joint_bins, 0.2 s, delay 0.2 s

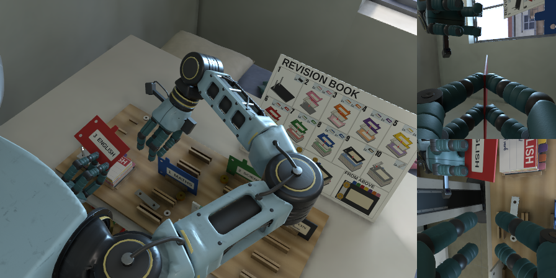R joints 91 35 -90 97 122 -89 71, 384 -59 198, -45 27 -85, 87 -10 -49, 16, tips 19 -16 131, 19 16 131, -19 16 131, -19 -17 131. L joints 30 38 -111 114 -99 -92 103, 324 47 134, 86 -29 41, 43 1 -90, 0, tips 18 4 130, 19 -7 130, -19 -7 130, -19 4 130. Torso joints 672. Base. Camera -67 -373 897, 60 24 -77, 47 -88 9

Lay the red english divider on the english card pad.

134 155 120 157 101 132 125 38 128 128 128 128 128 128 128 128 128 128 128 128 122 126 138 140 154 126 120 1 128 128 128 128 128 128 128 128 128 128 128 128 127 128 128 128
